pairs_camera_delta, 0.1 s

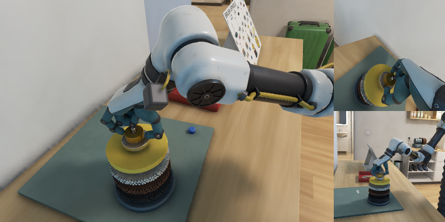R -63 52 424, 7 77 63, -97 -11 24, 27, tips 16 18 107, 16 76 108, 6 43 74, -10 41 63, -22 39 58. Base. Camera 1250, -6 -78 -62

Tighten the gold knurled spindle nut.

position x=+0 y=+0 z=+0 rotation rx=-2.3 ry=-21.3 rz=-17.2 grip=+1 thumb thumb_x=+0 thumb_y=+0 thumb_z=+0 index index_x=+0 index_y=-1 index_z=+0 middle middle_x=+0 middle_y=+0 middle_z=+0 ring ring_x=+0 ring_y=+0 ring_z=+2 little little_x=+1 little_y=+0 little_z=+2 | base forward=+0 left=+0 turn_left=+0.0
